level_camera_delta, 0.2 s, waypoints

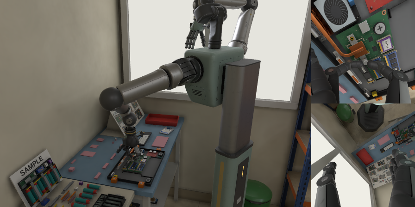R 256 187 1605, 0 100 0, -70 0 -71, 126, tips 0 -75 145, 23 74 147, 0 74 147, -23 74 147. L -129 764 1236, 4 100 -5, 70 -6 -71, 8, tips 0 18 130, 23 -104 128, 0 -8 129, -23 -104 128. Base. Camera 790, 0 34 94, 100 0 0

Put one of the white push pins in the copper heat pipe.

R500500500 L499503501500500500499t500499500i500500500m500501500r500500500
